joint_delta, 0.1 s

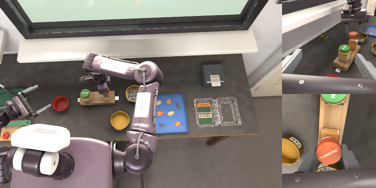R joints 93 15 -113 83 -71 10 -122, 479 -60 124, -9 -3 -100, 98 18 -10, 48. L joints 24 96 -75 120 21 28 -129, 421 236 222, 58 -78 -25, -81 -56 -15, 110. Torso joints 784. Base. Camera -5 -229 1309, 36 -2 -93, -5 -100 0

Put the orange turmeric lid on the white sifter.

R497502500506502495505494 L500500500499500501500500 B500500500
